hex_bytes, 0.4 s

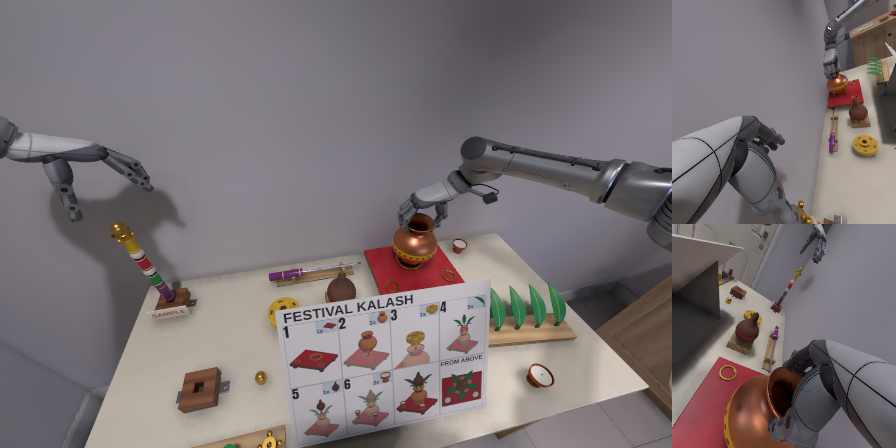R 239 487 549, -6 100 0, -100 -6 6, 54, tips 13 17 132, 26 88 134, 7 87 135, -10 87 131. L -432 289 407, 11 99 0, -63 7 -77, 104, tips 9 10 133, 25 -112 135, 6 -113 135, -11 -113 131. Base. Head -4 41. Camera 1400, 0 65 76, 100 0 0

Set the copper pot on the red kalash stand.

80D7E48A07BB8177FC9FC7F38008008008008008008008008008008008047FB7FF800800800000800800800800800800800800800800800800800800800800800
